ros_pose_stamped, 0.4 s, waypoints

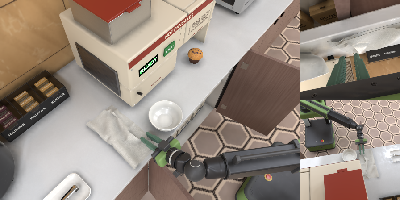R 778 556 44, 92 -5 -39, 6 100 0, 20. Camera 503 858 953, 36 -42 -84, -75 -66 1
pose: {position: {x: 0.7783, y: 0.5564, z: 0.0437}, orientation: {x: 0.025, y: 0.833, z: -0.016, w: 0.553}}
gripper: {position: 0.0204}

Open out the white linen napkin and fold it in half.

pose: {position: {x: 0.7754, y: 0.5635, z: 0.0313}, orientation: {x: -0.073, y: 0.845, z: 0.046, w: 0.528}}
